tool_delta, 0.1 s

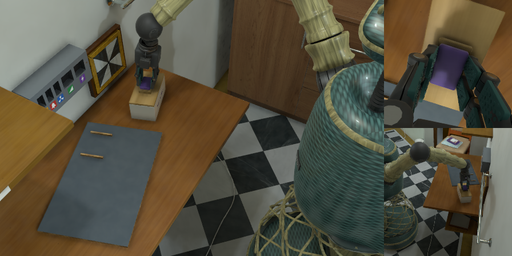R -165 1019 1107, -12 99 1, 98 12 -18, 37. Camera 1142, 0 76 65, 100 0 0

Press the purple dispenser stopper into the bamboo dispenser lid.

R500501509500500500491
